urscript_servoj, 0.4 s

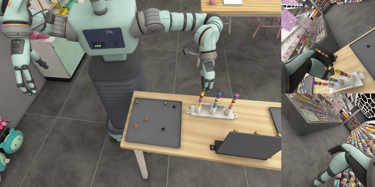R joints 138 56 -89 88 -112 99 -149, 527 -84 1250, 0 0 -100, 100 0 0, 81, tips 13 -10 103, 18 89 104, 3 90 105. L joints -19 77 45 129 99 -94 63, 374 452 1003, 0 0 -100, -98 -18 0, 8, tips 12 -30 104, 20 -50 105, 6 -50 105. Torso joints 216. Base. Camera 866 248 1592, -62 -9 -78, -3 100 -9
servoj([2.4100, 0.9800, -1.5565, 1.5372, -1.9532, 1.7227, -2.5983]) # right
rq_move(0) # right
set_thumb([0.013, -0.010, 0.103]) # right
set_index([0.018, 0.089, 0.104]) # right
set_middle([0.003, 0.090, 0.105]) # right
servoj([-0.3391, 1.3408, 0.7789, 2.2434, 1.7309, -1.6369, 1.0931]) # left
rq_move(229) # left
set_thumb([0.012, -0.030, 0.104]) # left
set_index([0.020, -0.050, 0.105]) # left
set_middle([0.006, -0.050, 0.105]) # left
set_torso([0.216])
set_base([0.000, 0.000, 0.0000])

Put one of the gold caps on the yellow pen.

servoj([-0.3386, 1.3223, 0.7494, 2.2502, 1.6948, -1.6167, 1.0841]) # left
rq_move(255) # left
set_thumb([0.013, -0.034, 0.103]) # left
set_index([0.020, -0.048, 0.105]) # left
set_middle([0.006, -0.048, 0.105]) # left
